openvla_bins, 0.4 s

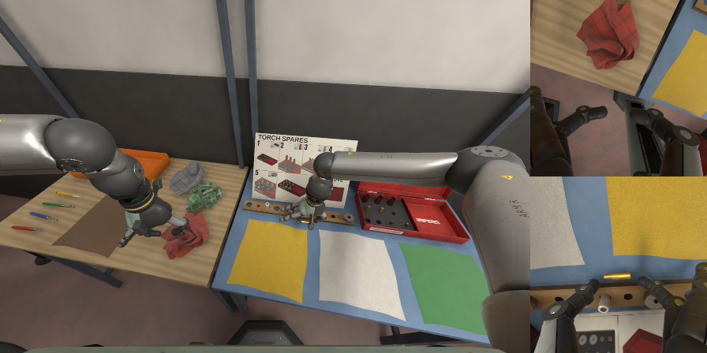R 172 175 724, 2 63 78, -99 -10 11, 55, tips 0 -37 145, 23 102 129, 0 35 147, -23 103 129. L -268 159 486, -1 70 71, 100 -6 7, 28, tips 0 24 129, 23 -102 129, 0 -22 130, -23 -103 129. Base. Head 0 45. Camera 669, 0 -70 -71

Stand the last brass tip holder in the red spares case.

128 132 132 128 128 128 111 128 128 128 128 128 128 128 128 128 128 128 128 128 128 128 128 128 128 57 128 128 128 128 128 128 128 128 128 128 128 128 128 128 128 128 128
